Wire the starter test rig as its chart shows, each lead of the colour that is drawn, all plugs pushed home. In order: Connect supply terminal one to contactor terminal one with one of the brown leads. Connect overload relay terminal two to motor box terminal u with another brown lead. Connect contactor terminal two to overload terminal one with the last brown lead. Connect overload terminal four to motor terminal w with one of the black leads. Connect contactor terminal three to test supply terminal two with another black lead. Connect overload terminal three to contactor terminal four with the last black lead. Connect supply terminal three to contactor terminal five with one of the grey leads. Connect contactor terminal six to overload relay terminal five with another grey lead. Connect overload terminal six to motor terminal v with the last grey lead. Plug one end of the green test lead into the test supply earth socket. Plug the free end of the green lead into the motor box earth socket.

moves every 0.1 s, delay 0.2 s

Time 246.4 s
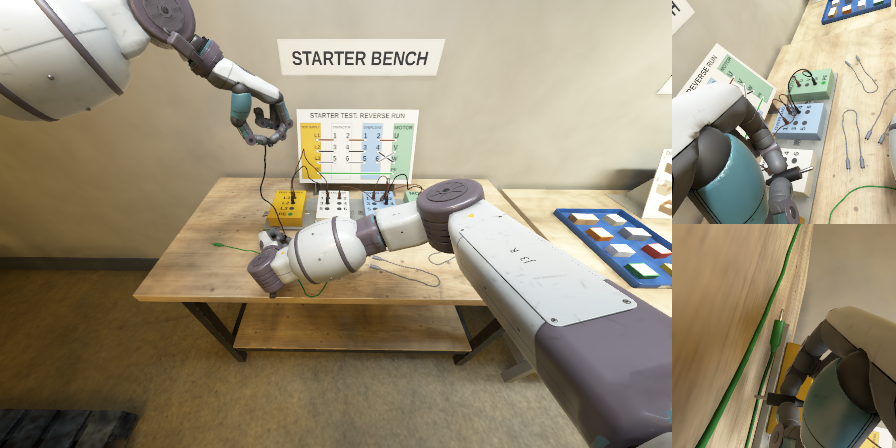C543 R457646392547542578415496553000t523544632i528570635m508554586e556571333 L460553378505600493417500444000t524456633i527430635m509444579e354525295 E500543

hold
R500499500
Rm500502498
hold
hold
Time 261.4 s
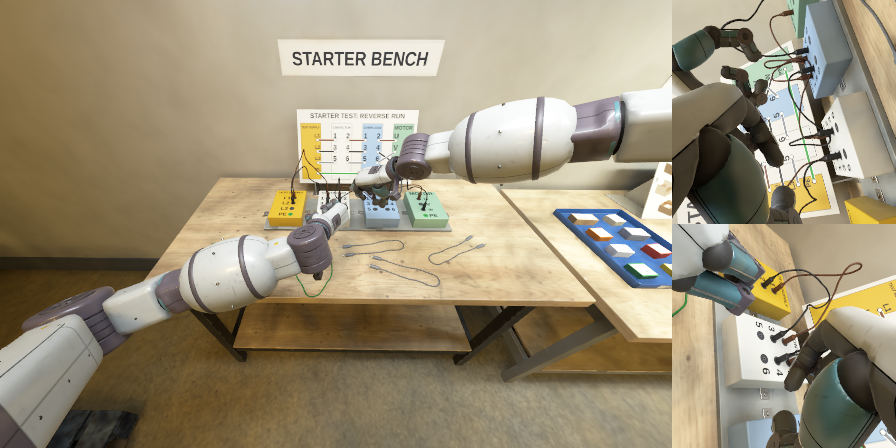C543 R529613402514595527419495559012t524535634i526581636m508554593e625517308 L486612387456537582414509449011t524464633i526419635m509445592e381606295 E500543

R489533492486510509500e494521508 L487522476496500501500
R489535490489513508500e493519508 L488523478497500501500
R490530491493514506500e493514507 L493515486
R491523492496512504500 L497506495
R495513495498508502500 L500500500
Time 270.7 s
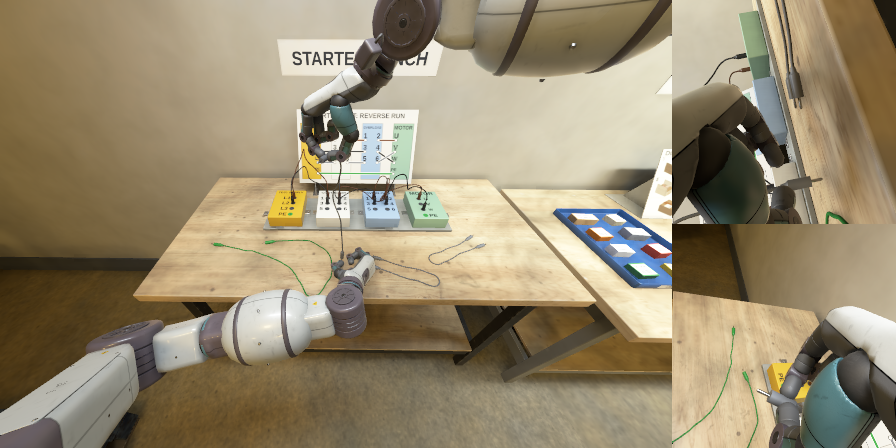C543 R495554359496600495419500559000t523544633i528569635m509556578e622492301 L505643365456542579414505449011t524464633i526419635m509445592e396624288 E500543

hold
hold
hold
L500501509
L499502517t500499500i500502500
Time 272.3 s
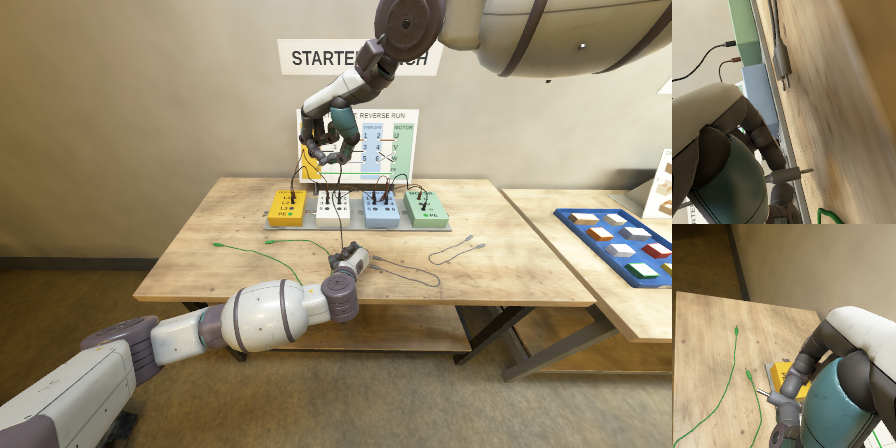C543 R495554357497600495419500559000t523544633i528569635m509556578e623492300 L502646374456543579414504449003t524459634i527426636m509445592e394622289 E500543

Lt501497497i501504497m500500498
Lt501493495i501508495m500501496
Lt501491496
Li502508497m500500496
Lm500500496
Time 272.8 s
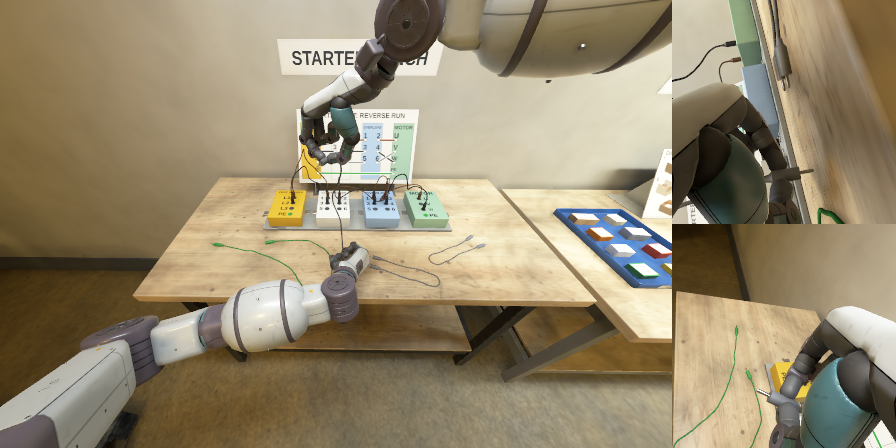C543 R495554357497600495419500559000t523544633i528569635m509556578e623492300 L502646374456543579414505449000t524457632i527429635m509446590e394622289 E500543

Lt501492497i501509496m500500496
Lm500500496
hold
L500499500m500500496
hold
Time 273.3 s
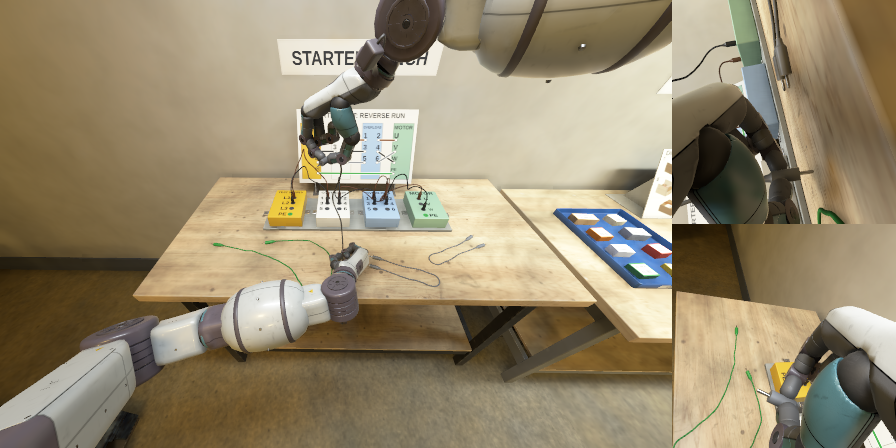C543 R495554357497600495419500559000t523544633i528569635m509556578e623492300 L502646374456543579414505449000t524456632i527430635m509446584e394622289 E500543

hold
Lm500499498
hold
hold
R505506513505497499500t502512495i502489494e500502501 L499494501t502490496i502510495m500499500
R510513527510495497500e501506503 L497488503t502489495i502511494
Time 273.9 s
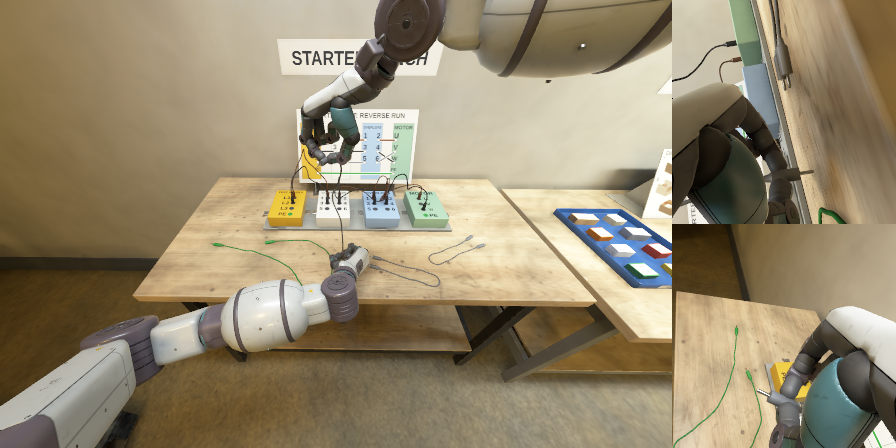C543 R495554357497600495419500559000t523544633i528569635m509556578e623492300 L502646374456543579414505449000t524456632i527430635m509445579e394622289 E500543

R515520539515493496500i502488494e502510504 L492483508t502488495
R517523542517493495500t503512495i502488493e503512504 L486483513
R517524544517493495500e502513505 L479483519501500500500
R515523543518493495500e502513505 L475480523e481481506
R512525539517493495500e501514506 L471481525e479479504
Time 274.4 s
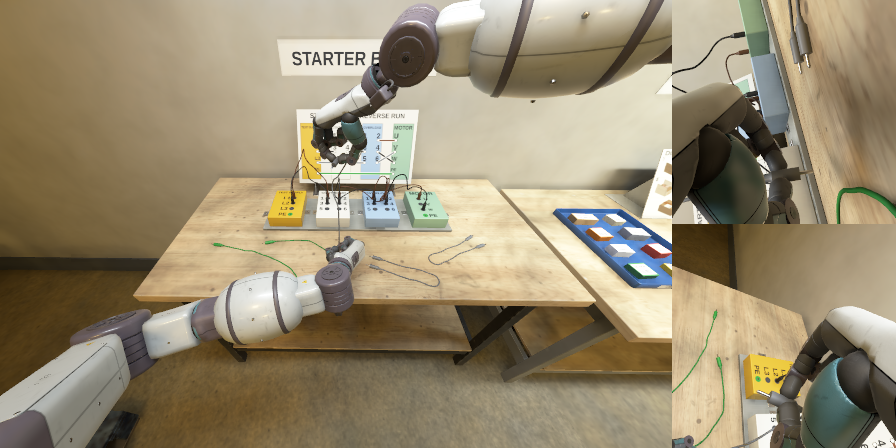C543 R502562374502599515413494550000t523544633i527569636m509556578e623496301 L498639377456543579414504449000t524456632i527430635m509444579e391619291 E500543

R509527535517493495500e499514507 L470481527e479478503
R505529529515493496500e498515509 L469485527500499500500e479480501
R501529525514494496500 L468485528501499500500e480480500
R499530522513495497500 L469485529e481480499
R497532519513495497500 L468487528501500500500e481481498
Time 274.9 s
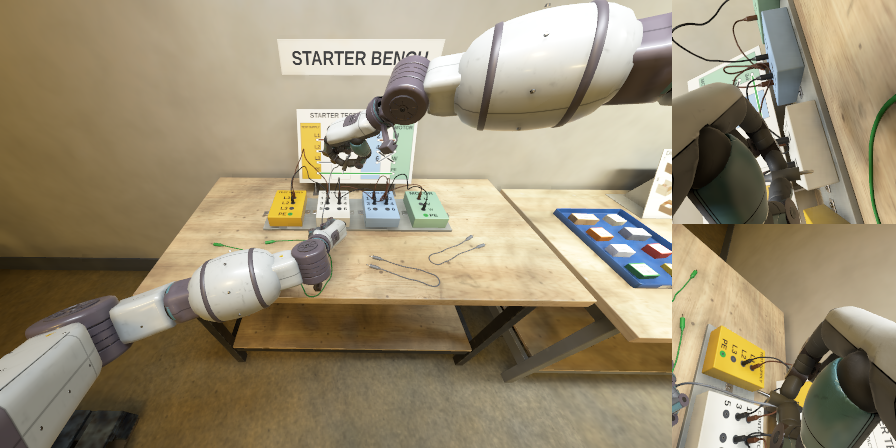C543 R507574391507592540408490538000t523544633i527569636m509556578e623503305 L485631389455542579414505449000t524456632i527430635m509444579e381609292 E500543

R496533518512495497500 L468486528e482482499
R495533518512495496500 L468487528e483482499
R495532518513495496500 L468486529501500500500e485482499
R495532519513495497500 L469487529e487483499
R496533519512495497500 L472490528e490486500
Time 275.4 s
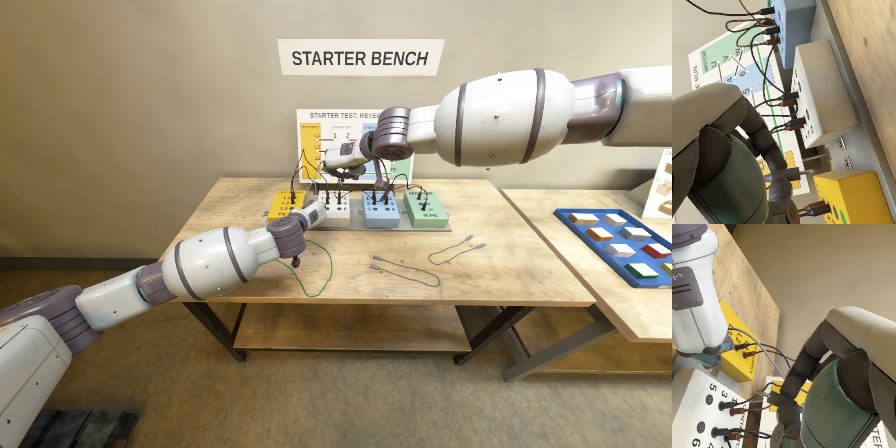C543 R506589403508581558404490527000t523544633i527569636m509556578e621514311 L469623403455540580414506448000t524456632i527430635m509444579e372600292 E500543

R496534518512494497500 L477494527e493490502
R496532518513494497500 L482500527501500500500e498494503
R496533518513495497500 L487505525
R496530519512496497500 L493508523
R497529516510496498500 L497511519
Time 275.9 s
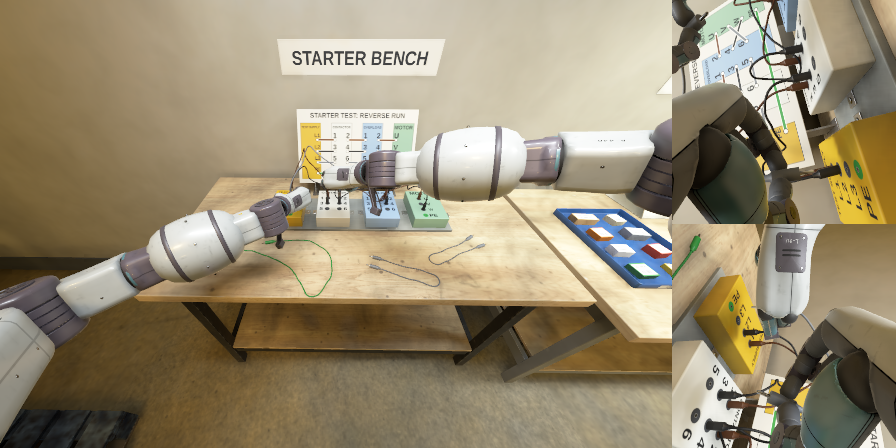C543 R504606414506565576401492515000t523544633i527569636m509556578e619534315 L456620419455539580415507448000t524456632i527430635m509444579e368593293 E500543

R498518510507497499500 L500508512
R499507504
hold
L499500498
hold
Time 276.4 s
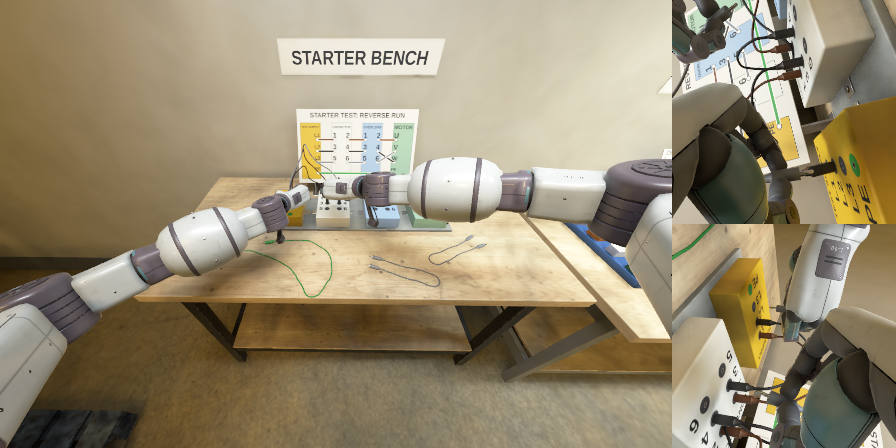C543 R502615420504555583401493509000t523544633i527569636m509556578e618551315 L455623426455539580415507448000t524456632i527430635m509444579e371594295 E500543

hold
L500501501
R500500501 L500501501
hold
hold
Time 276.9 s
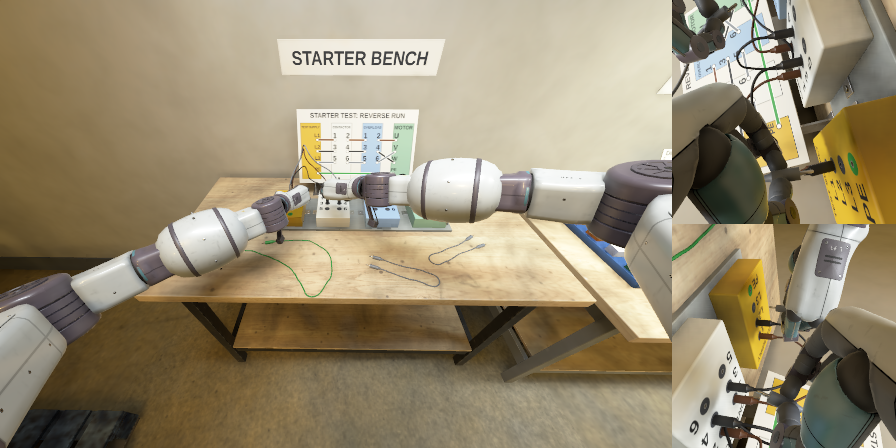C543 R502616420504555584401493509000t523544633i527569636m509556578e618551316 L454623426455539580415507448000t524456632i527430635m509444579e371594295 E500543

hold
hold
L499505502499499497500
L498509503498498494500
L497512504497498493500
L498510504497499494500
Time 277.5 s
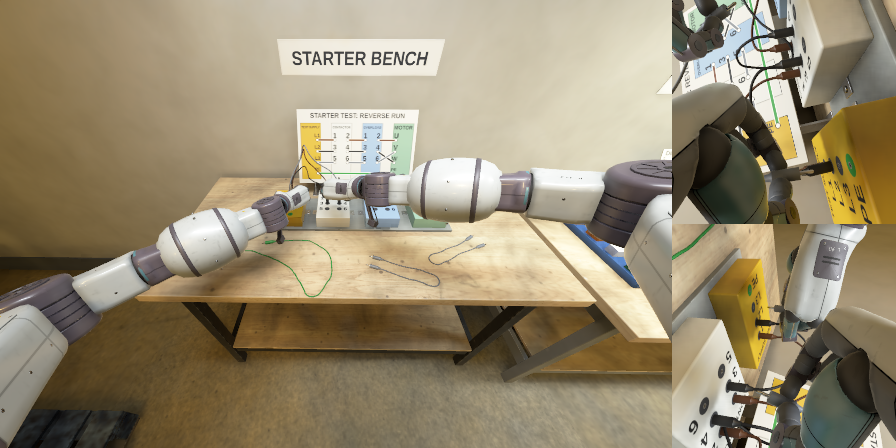C543 R502615420504555584401493509000t523544633i527569636m509556578e618551316 L454624427455541579415509448000t524456632i527430635m509444579e371595295 E500543

L499509502498499496500
L500509500
L500509499
L500509499
L500506499t502489496i502512494
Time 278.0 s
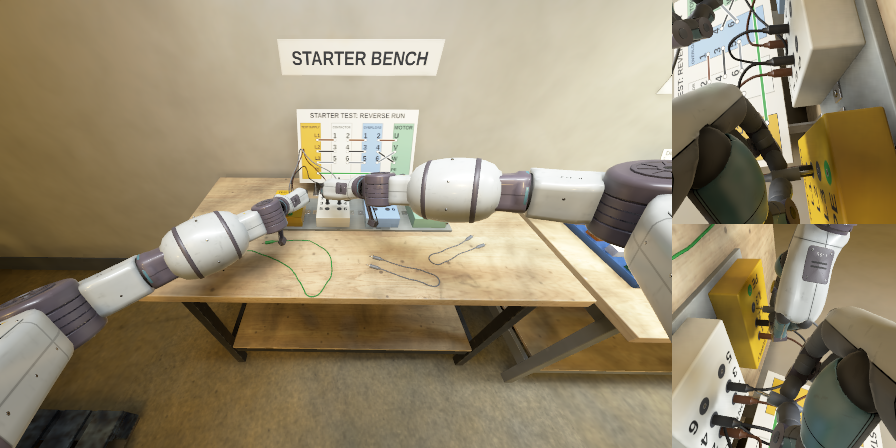C543 R502615420504555584401493509000t523544633i527569636m509556578e618551316 L453630427457547577417513445000t524456632i527430635m509444579e372597294 E500543

hold
hold
L500504499t504483492i504517490
L500506499500500499500t505478489i505521486
L499508499t505478488
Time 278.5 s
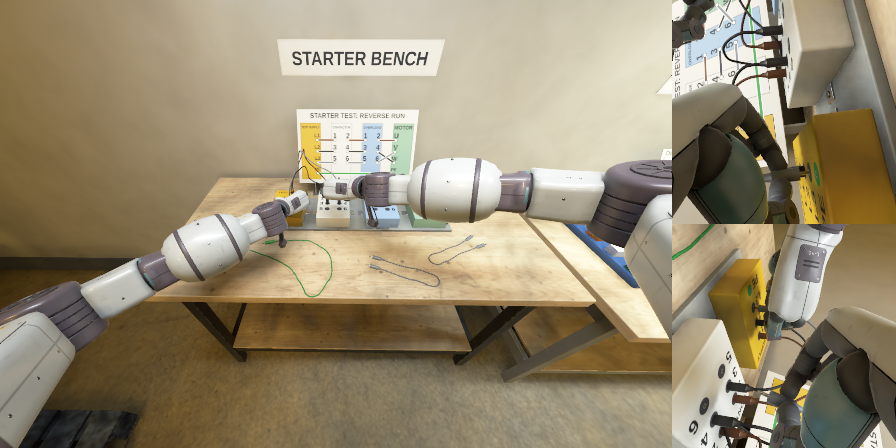C543 R502615420504555584401493509000t523544633i527569636m509556578e618551316 L453631427457547577417513446000t524456633i527430635m509444579e373599294 E500543

L499508500501499499500t505478488i505522485
L499511500501499499500t505478489e502505498
L499513500
L499513500
L499515500
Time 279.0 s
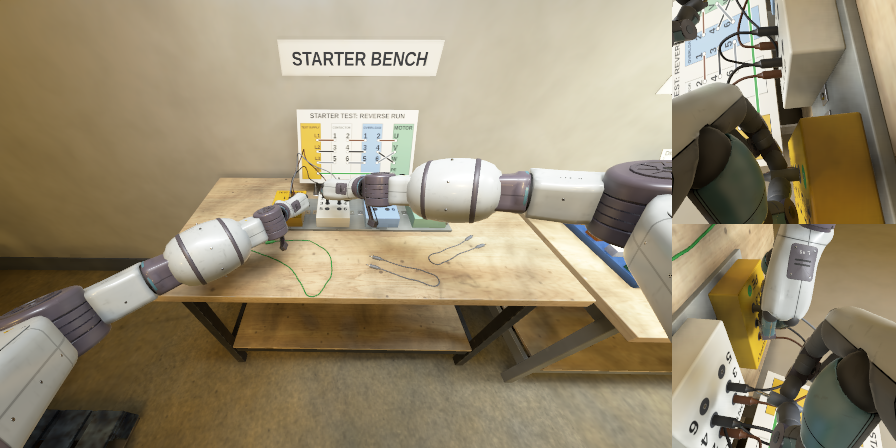C543 R502615420504555584401493509000t523544633i527569636m509556578e618551316 L453634427457547577418515445000t523455632i527430634m509444579e373601293 E500543

R500501502 Lt505478488i505522487
L499513501499499500500
hold
hold
hold
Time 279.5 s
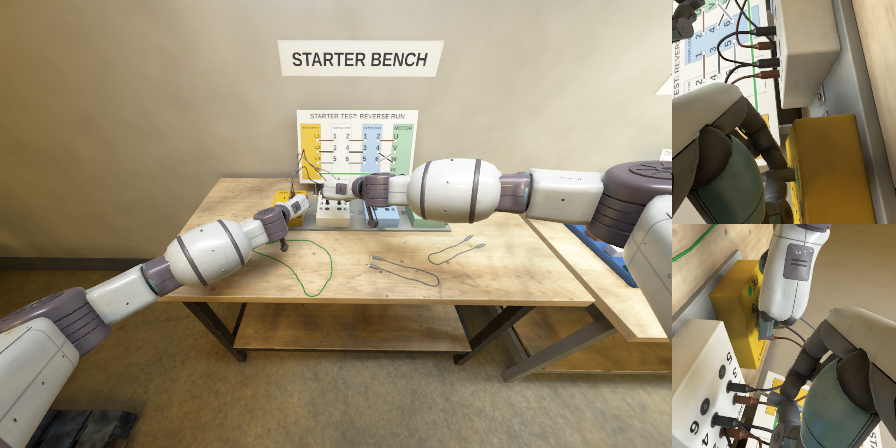C543 R502616420504555584401493509000t523544633i527569636m509556578e617552317 L453635427457547577418516444000t520454631i527430635m509444579e374602293 E500543

L499507501500500501500t507482492i504519489
L500503501500500500500t505487495i503514493
L500501501t502496498i501505498
L500500501t500500499i499500500
Lt499500499i499500499
L500500500t500500499i500500499
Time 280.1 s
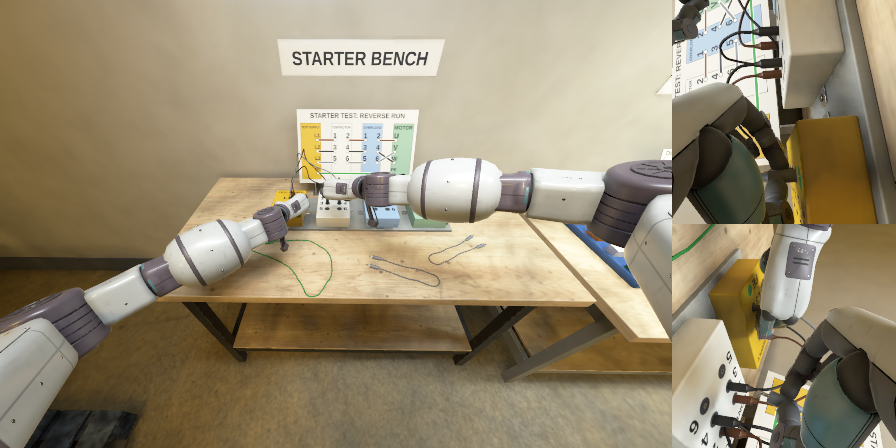C543 R502615420504555584401493509000t523544633i527569636m509556578e618551316 L454635427458548577419517445000t520455632i528429635m509444579e373602292 E500543

Li500499500
L500498499t500502500i499497500
L501495497t501507501i498492500m500501504
R499501500500501499500 L503491494t503510502i498491500m500500507
R496502501502505499500 L507483487t504506502i499495500m500500507
R492503503504510499500 L506474481499502501500t503501501i500499500m500500507
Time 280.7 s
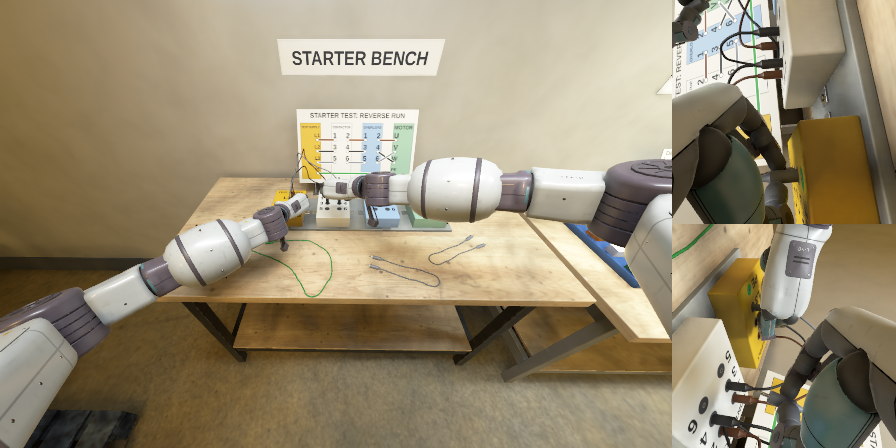C543 R502615420504555584401493509000t523544633i527569636m509556578e618551316 L454634426457547577418517445002t519458631i527426635m509444579e373601292 E500543

R490506504505515498500 L492474478496506502500m500501506
R488504505506517498500 L476479479493511503500t501499500m500501505
R486504505507518498500 L466488483492513503500e457452483
R486505505507519498500 L467493487493512502500e463454484
R487506506507518498500 L479497493495508501500e478471490
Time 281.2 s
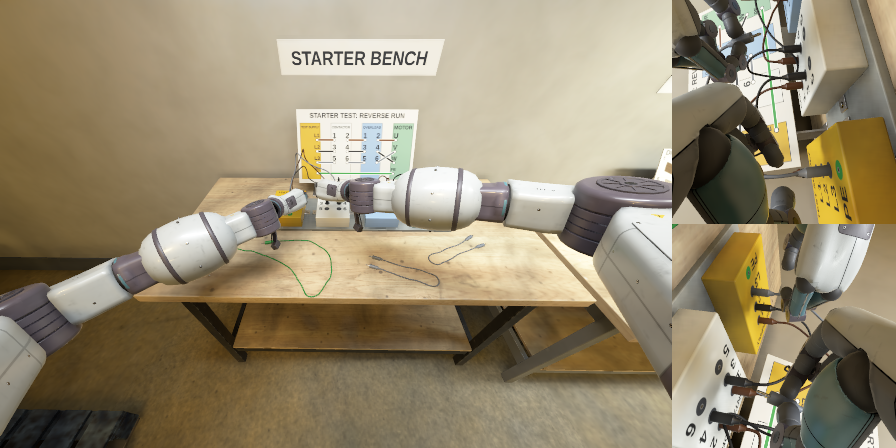C543 R500616422518551584403495524000t523544633i527569636m509556578e611561319 L453624418460549578415513448012t523464633i526419635m509445590e363592289 E500543

R489508507506517498500 L492500498
R493514509505512498500e470516509 L500502500
R497518511503507499500
R499514507
hold
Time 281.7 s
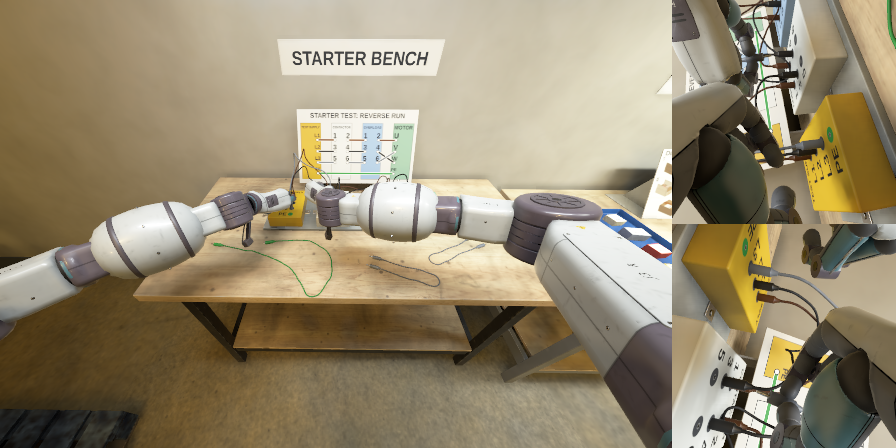C543 R495619425544541580414493550000t523544633i527569636m509556578e595572324 L444621414470554579409507460011t524464633i526420635m509446592e354580285 E500543

hold
hold
hold
hold
hold
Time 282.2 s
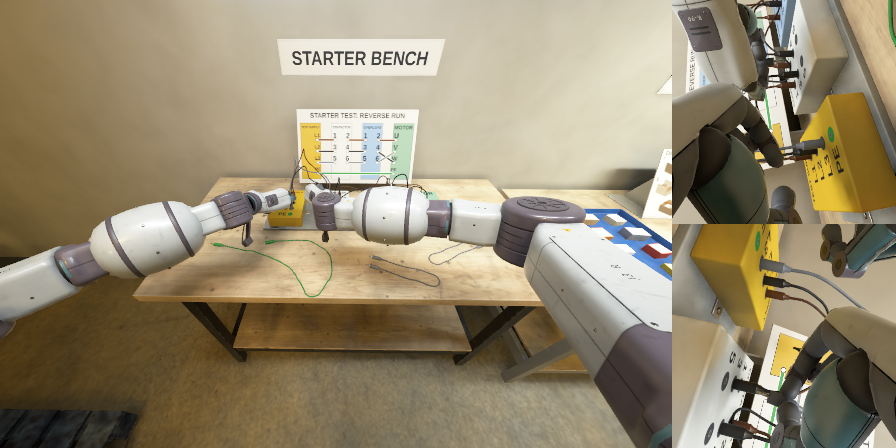C543 R495623427547539579416493553000t523544633i527569636m509556578e592574325 L444621414470554579409507460011t524464633i526420635m509446592e354580285 E500543

hold
R499506500504501498500
R498511499507501496500 L500500500
R497516498509500495500
R497513499509500495500
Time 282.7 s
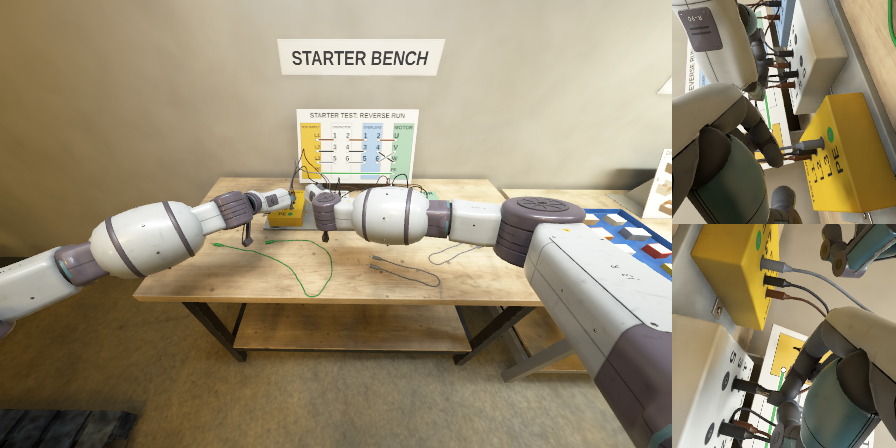C543 R495623427547539579416493553000t523544633i527569636m509556578e592574324 L444621414470554579409507460011t524464633i526420635m509446592e354580284 E500543

R499512499506500497500
R500510499
R500508500e498502500
R499508500e497501500
R498506498
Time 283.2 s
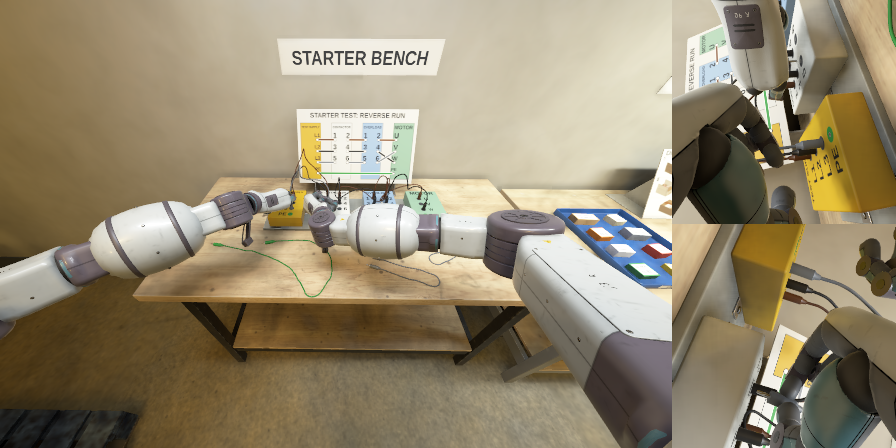C543 R494629426550526583416492553000t523544633i527569636m509556578e589581323 L444621414470554579409507460011t524464633i526420635m509446592e354580284 E500543

R498503496
R498503496
hold
hold
hold
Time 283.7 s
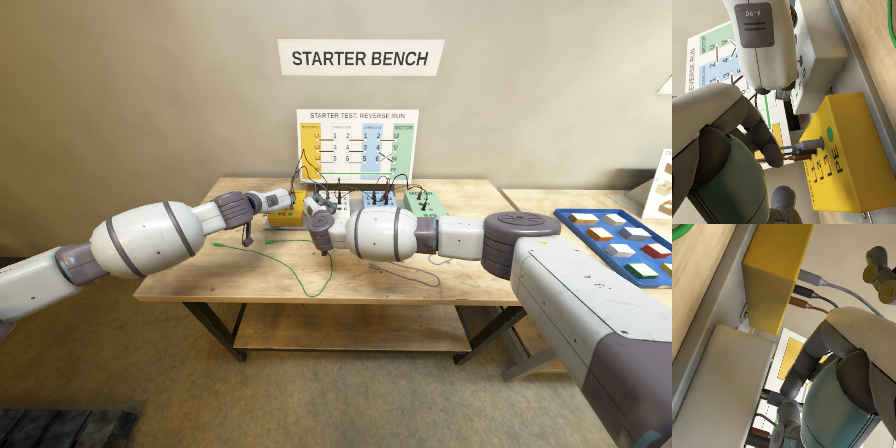C543 R493631426550525583416492553000t523544633i527569636m509556578e588582323 L444622414470554579409507460011t524464633i526420635m509446592e354580285 E500543

hold
hold
R500503499500500501500
R500506499501501502500t505518492i504482488m500499501
R500509499501501502500t505522488i505478484
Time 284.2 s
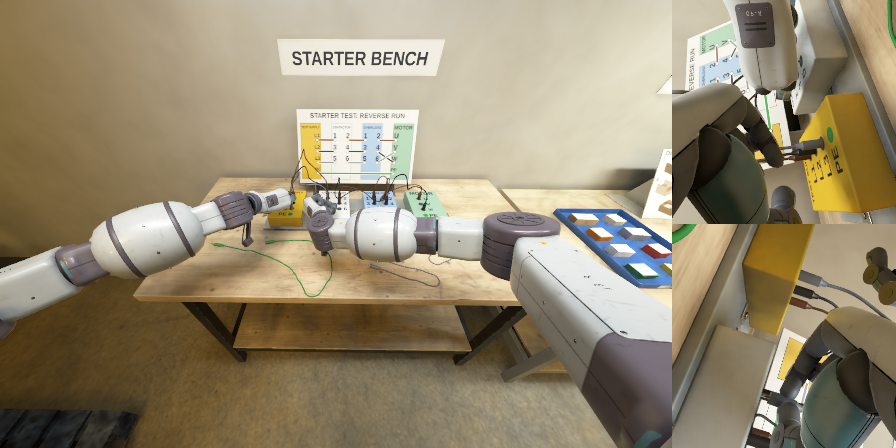C543 R493631426550525583416492553000t523544633i527569636m509556578e588582323 L444622414470554579409507460011t524464633i526420635m509446592e354580285 E500543

R500510499501501502500i505477484
R501512500501500502500t506523488
R501514500501500503500
R501516500
R501516500500501501500
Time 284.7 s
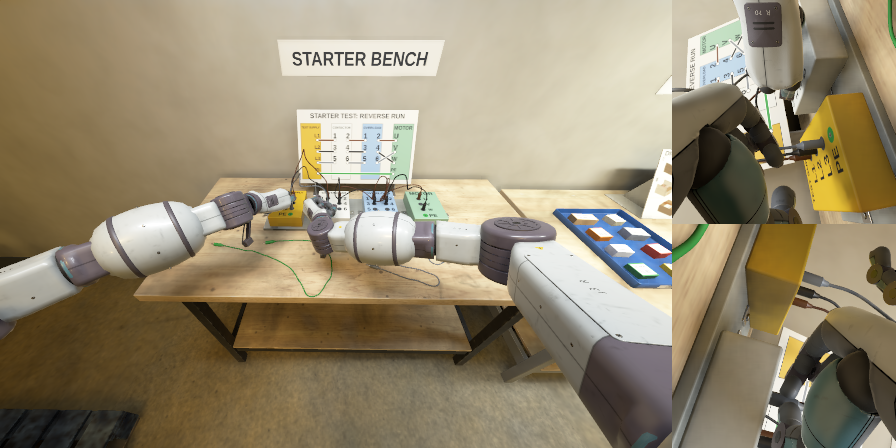C543 R493633426550525583417488554000t522545633i527569636m509555579e587585323 L444621414470554579409507460011t524464633i526420635m509446592e354580285 E500543

Rt507523487i505477485
hold
hold
hold
hold
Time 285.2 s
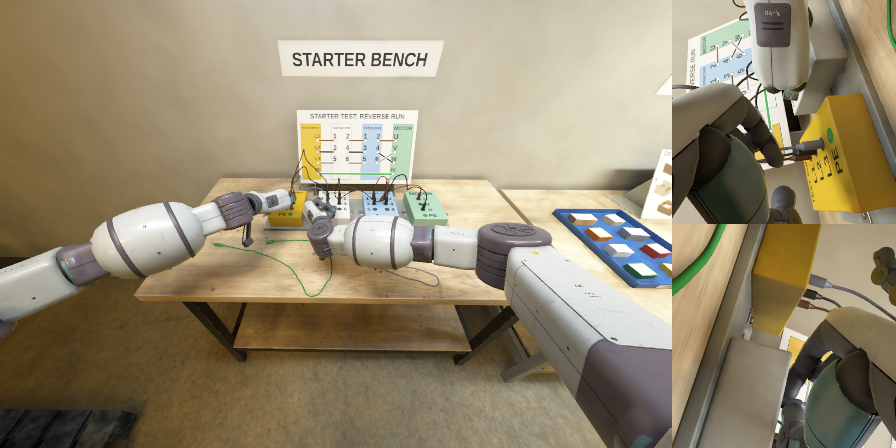C543 R493635426550526583417485554000t518546632i527569636m509555579e586588322 L444622414470554579409507460011t524464633i526420635m509446592e354580286 E500543

R501508501500500499500e499499501
R501504501t507517491i504482489
R501502501500500500500t502506498i501493497
R501500501t499500500i500500501
R501500501t500499500i500501500
R501500501
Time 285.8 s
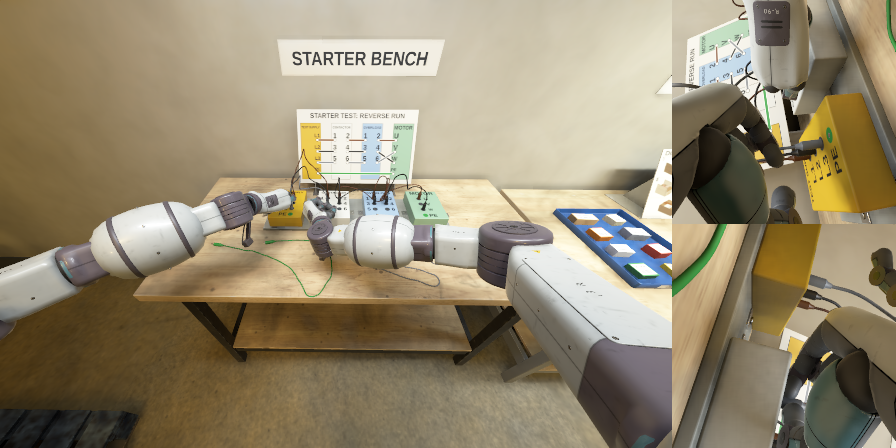C543 R493635425550526583417485554000t518546632i527569636m509555579e587586322 L444622414470554579409507460011t524464633i526420635m509446592e354580285 E500543

Rt500499499i500501499
R500499500t500497500i500503500
R499496497t502493500i499508499m500499504
R497491494t504490501i498512499m500499508
R493483487t505494501i499507500m500499509
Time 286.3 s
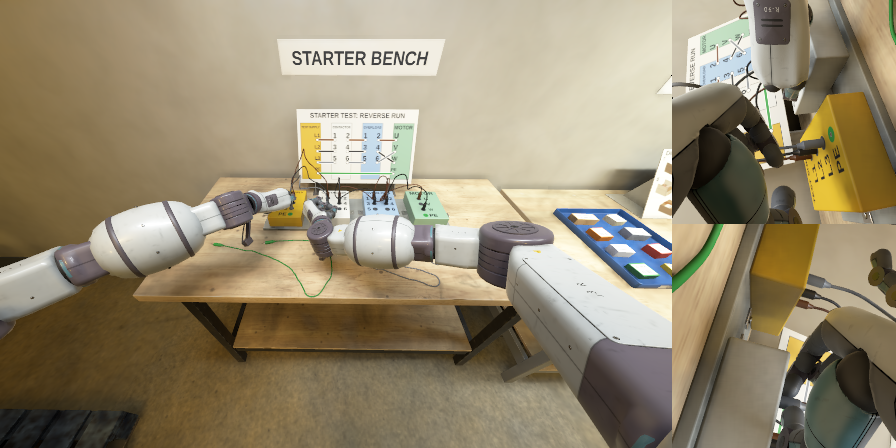C543 R493634425550525583417485554001t518542632i527573636m509555579e587586322 L444621414470554579409507460011t524464633i526420635m509446592e354580284 E500543

R492473482499501500500t504499500i500502500m500500508e504488504
R498465478496503504500t502501500m500500505e511484503
R509462478492505508500i500499500m500500503e519483500
R520465479490507512500m500500502e525486495
R526470480489508513500t501500500e527489492
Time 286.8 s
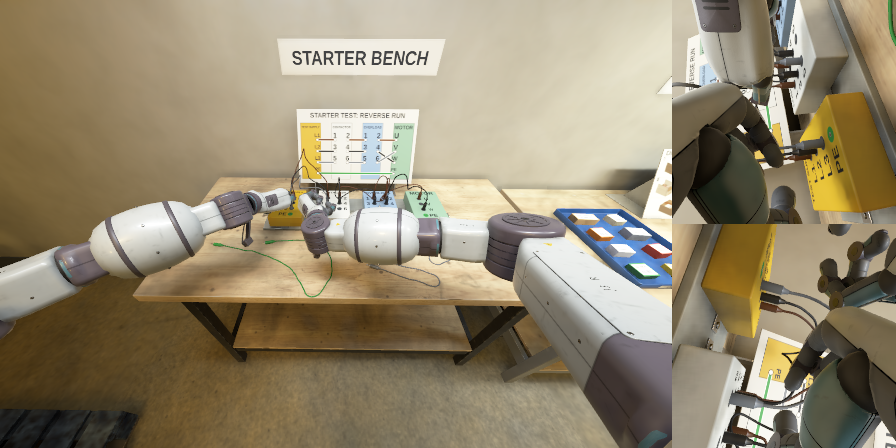C543 R491624418550528582418484555011t523536633i526581635m509554591e589582323 L444621414470554579409507460011t524464633i526420635m509446592e354580284 E500543

R530477480489508514500e529492490
R532484478488508514500e531496487
R535492477488509514500e533499484
R537495476489509514500e533499481 L501498500
R538498475489509514500e534500479 L506495495
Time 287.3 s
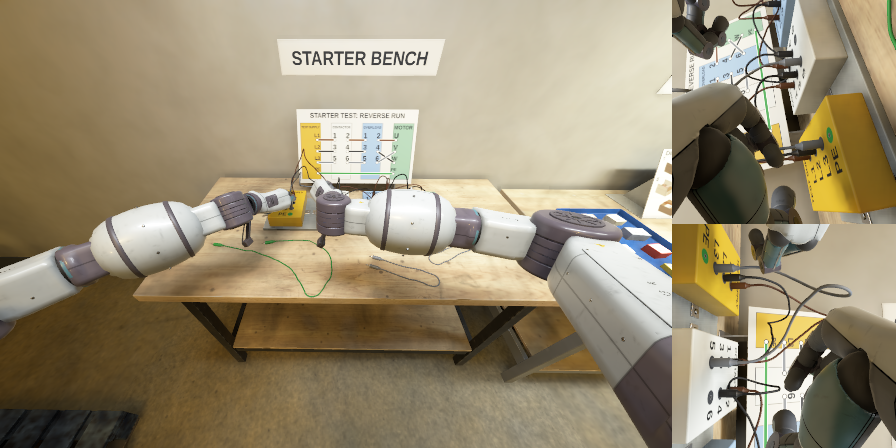C543 R504611405549556567431478569011t524536633i526581635m509554593e603577318 L444622414470554579409507460011t524464633i526420635m509446592e354580284 E500543

R538498475488508514500e535499478 L512490490501499501500
R538498476488508514500e535498476 L518485485502498502500
R538498476488509514500e534497474 L522483481502497502500
R536501477488509514500e533497473 L526482478502497502500
R534506478488508514500e531498473 L528486474502497502500
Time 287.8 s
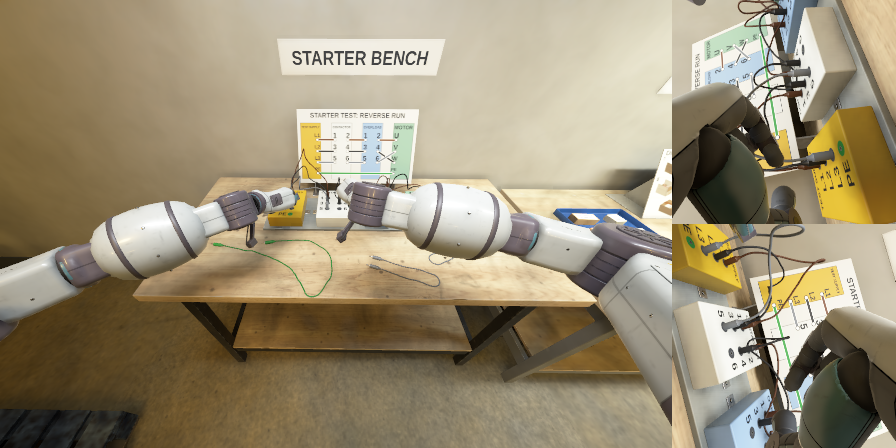C543 R522610392541578547448477582011t524536633i526581635m509554593e621576307 L449617409468552579409506459011t524464633i526420635m509446592e354580285 E500543

R531513481489508513500 L531490473502497502500
R527518484489508513500 L532493472503497502500
R521526489489508513500 L532497472503497502500
R517530492489507513500 L532499472503497502500e519516511
R514534493490507512500 L529499475502497502500e519514512
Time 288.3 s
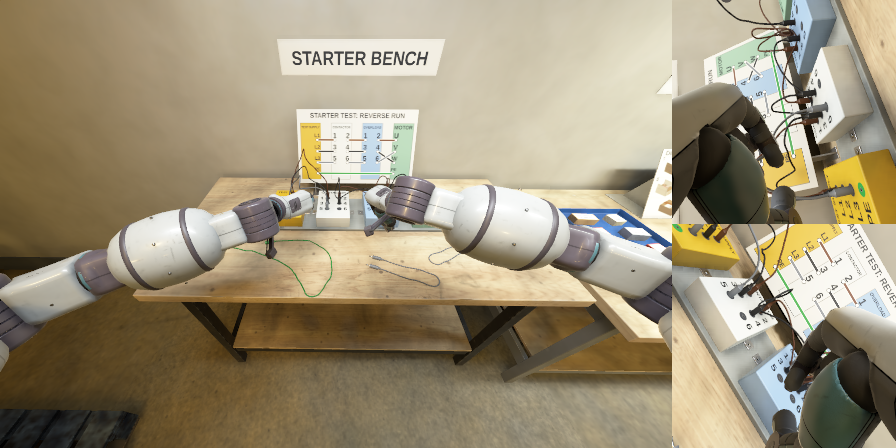C543 R537616380525593526465484592011t524536633i526581635m509554593e636576293 L463611396463548579411505455011t524464633i526420635m509446592e359585288 E500543

R513534494491507512500 L527498477502497501500e519513512
R513536494490507512500 L524498479501497501500
R513534494491506512500 L522497481502498502500
R512531494492506511500e509504484 L520497483502498502500
R510528495493505509500 L518498484
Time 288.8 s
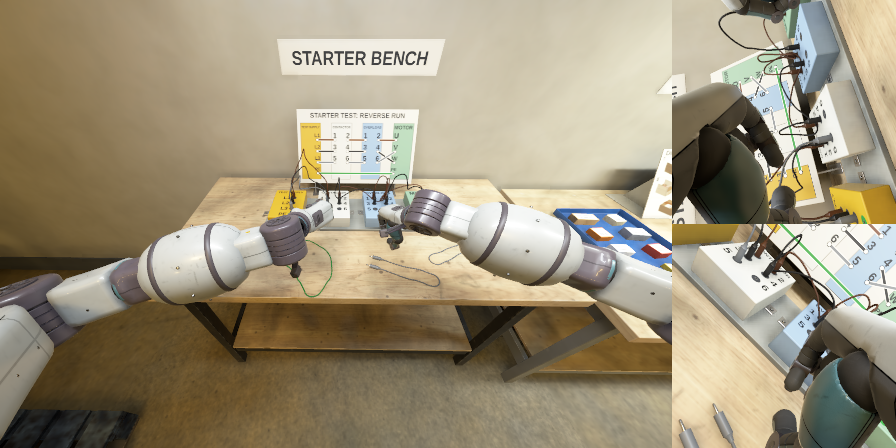C543 R543632376508599509478493597011t524536633i526581635m509554593e642581283 L476610384458545579413505451011t524464633i526420635m509446592e368592294 E500543

R506517497495503506500 L511498490
L504500496500499500500
hold
R499500500
hold
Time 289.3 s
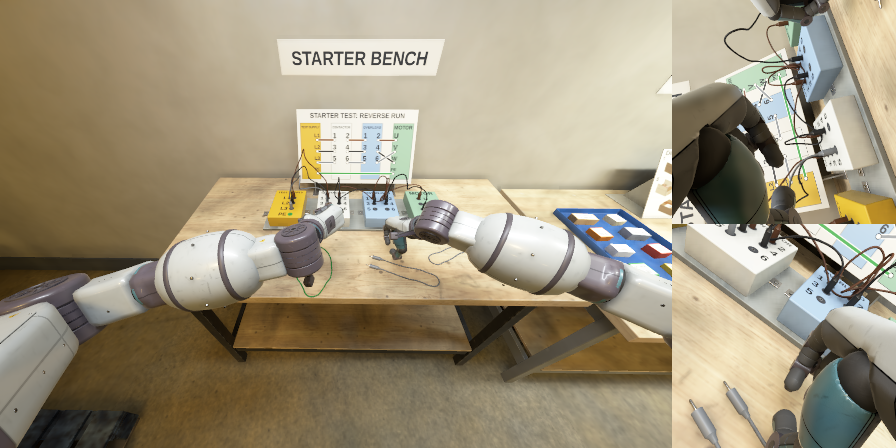C543 R546643374495600499485500599011t524536633i526581635m509554593e645583278 L483609378456543579414504449011t524464633i526420635m509446592e374596297 E500543

hold
hold
R500501499
hold
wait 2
R490506496500501500500
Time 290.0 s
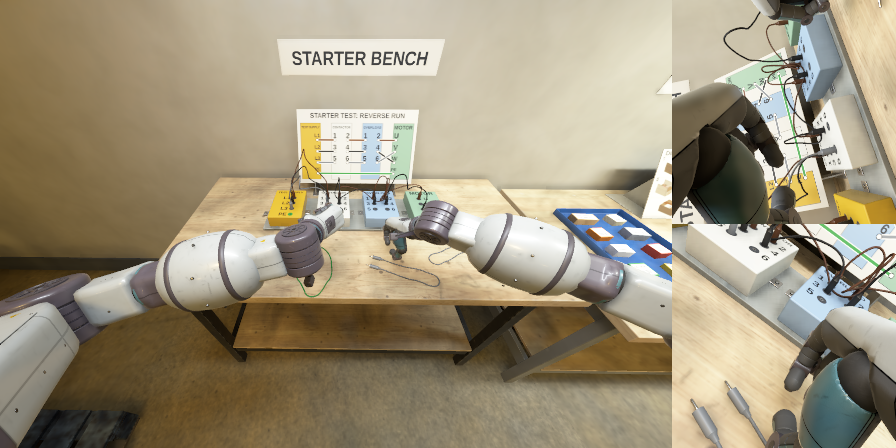C543 R546643374495600499485500599011t524536633i526581635m509554593e645583278 L483609378456543579414504449011t524464633i526420635m509446592e375597297 E500543

R481513493500502500500
R477518492500502500500 L500500500
R482517495501502499500
R489516496
R496515498500501500500
R500511500
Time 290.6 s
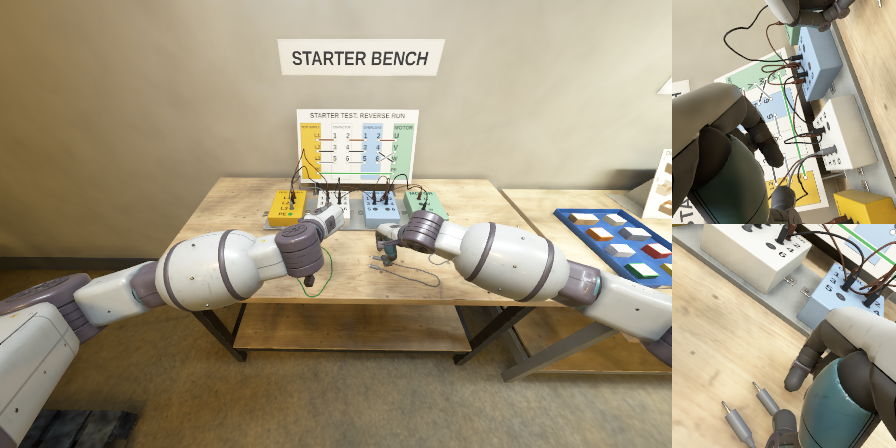C543 R539649371495600499488500599011t524536633i526581635m509554593e641589280 L483609378456543579414504449011t524464633i526420635m509446592e375597297 E500543

R501509500
hold
R500502500
hold
hold
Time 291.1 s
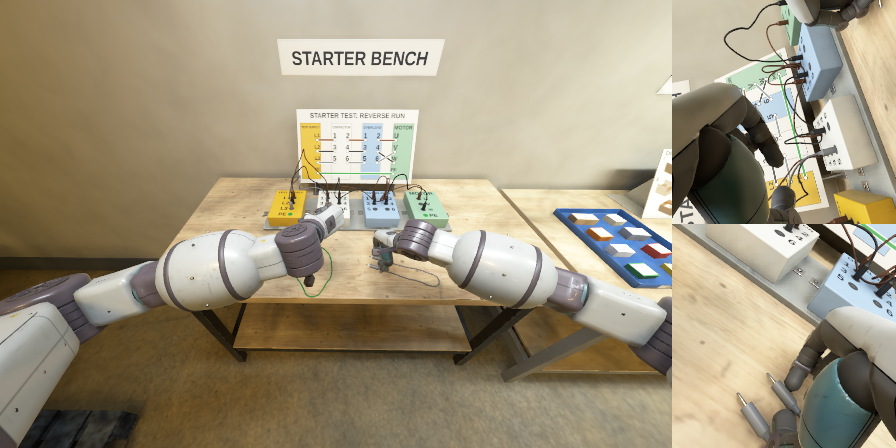C543 R538655371495600499488500599011t524536633i526581635m509554593e639592280 L483609378456543579414504449011t524464633i526420635m509446592e375597297 E500543

R500502500
R500504500
hold
Rt500500501
hold
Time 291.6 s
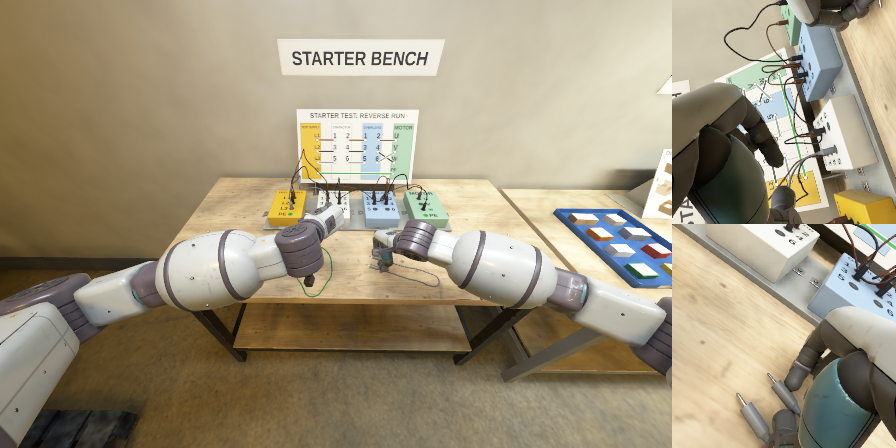C543 R538655371495600499488500599011t524536633i526580635m509554593e639592280 L483609378456543579414504449011t524464633i526420635m509446592e375597297 E500543

hold
Rt500502500i500497501
R500502500t500504500i501496501
Ri501496500
Ri500495500
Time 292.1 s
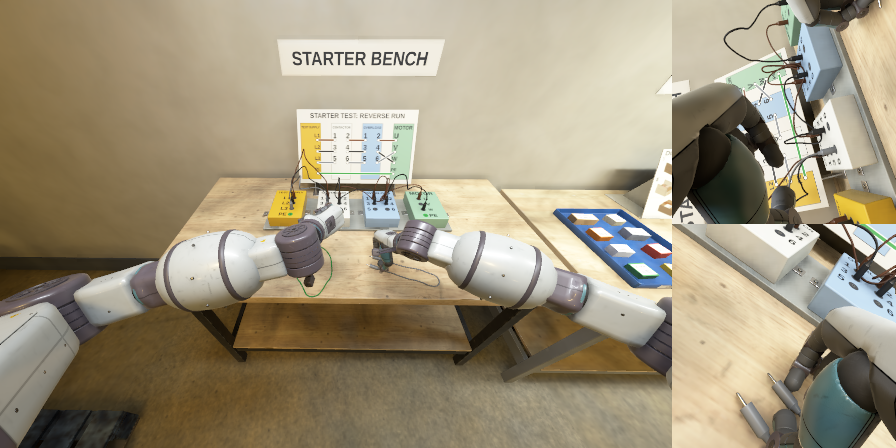C543 R538655371495600499488500599010t524536633i526580635m509554593e639592280 L483609378456543579414504449011t524464633i526420635m509446592e375597297 E500543

Rt500502500
Rt500502500i500496501
Rt500503500i500496501
Rt500502499i500497499m500500499
Rt501507497i501494497m500500496
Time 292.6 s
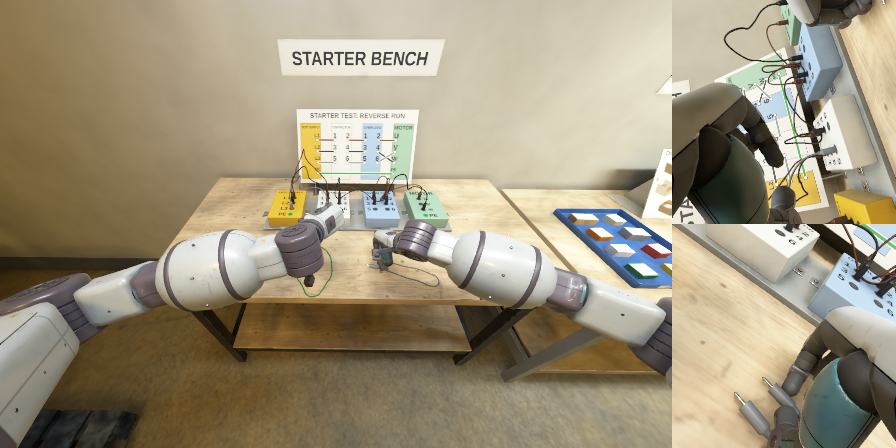C543 R538655371495600499488500599002t524541633i527573635m509554593e639592280 L483609378456543579414504449011t524464633i526420635m509446592e375597297 E500543

Rt502510496i502491496
Rt501509496m500500496
Rt501509497m500500496
Ri501492497m500500496
Rm500500496
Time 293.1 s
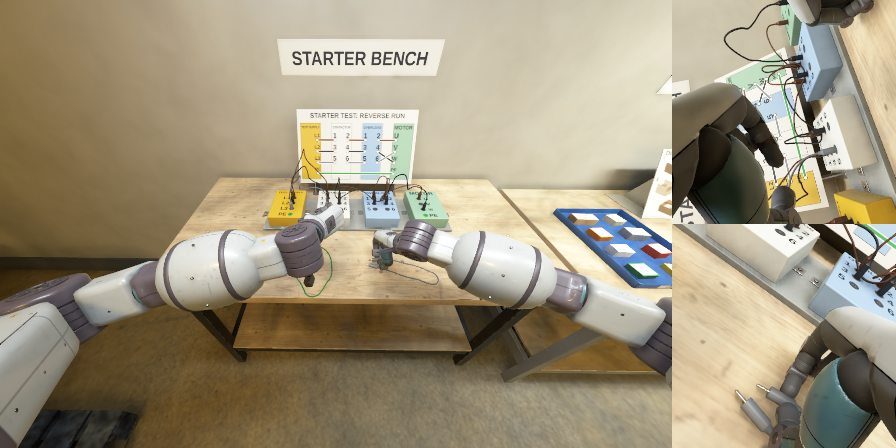C543 R538655371495600499488500599000t524543632i528570634m509554588e639592280 L483609378456543579414504449011t524464633i526420635m509446592e375597297 E500543

Rt502509496i501492496m500500496
hold
Rt502510496m500500497
R501495500e502494502
R501486500500499500500m500501498
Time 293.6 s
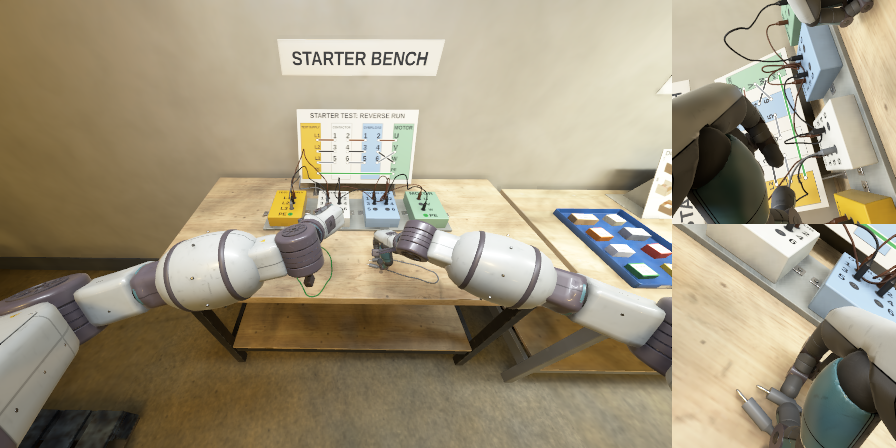C543 R538655371495600499488500599000t523544632i527569634m509554582e639592280 L483609378456543579414504449011t524464633i526420635m509446592e375597297 E500543

R501473500500496500500
R501464500500493500500
R502454501500490500500
R504448501500488500500e512470503 L501501500
R505444501500486500500 L512504498
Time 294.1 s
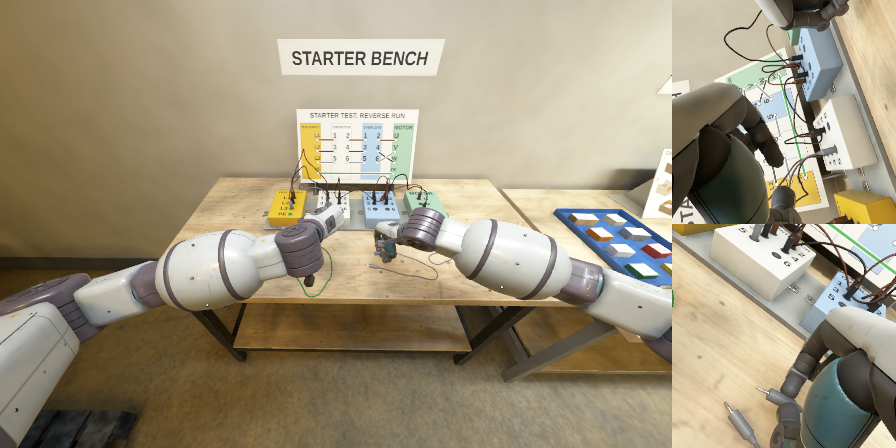C543 R538644371495600499482500598000t523544633i527569635m509555579e641587281 L483609378456543579414504449011t524464633i526420635m509446592e375597297 E500543

R507443502500486500500 L527507495
R509444502499486500500 L542510493e537517518
R510443503499486500500 L550511492e545517520
R510443503499486500500 L553510491e549518519
R510443503500486500500 L553510491e551518517
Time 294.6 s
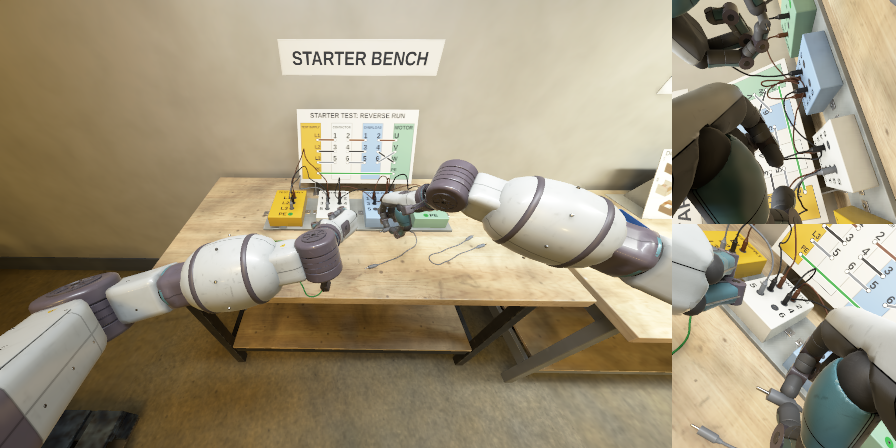C543 R541615371496600499460500591000t523544633i527569635m509555579e647573281 L494612376456543579414504449011t524464633i526420635m509446592e383601301 E500543

R510444502500486500500 L553509490e551516515
R510443502499486500500 L553508490e551514513
R510443502499486501500 L553508491e551512511
R510445503499486501500 L552509491e551512509
R510448503500487500500 L553509491e551510506
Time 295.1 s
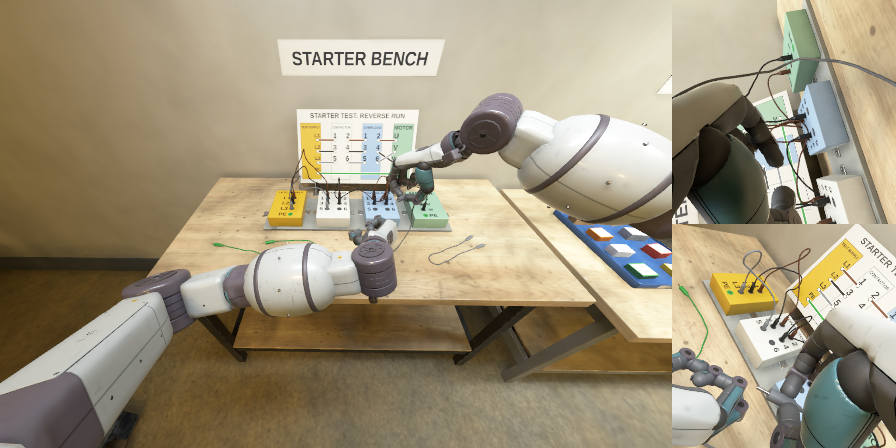C543 R546587373497600498438500579000t523544633i527569635m509555579e649560283 L521617372455542579414504449011t524464633i526420635m509446592e409609309 E500543

R509452503500488500500 L552510490e550509504
R507462502500491500500 L548512491e546508501
R505474501499493500500 L543515492e540508499
R504481501499495499500 L537516494e534507497
R503482501500496500500 L532517495e529507496
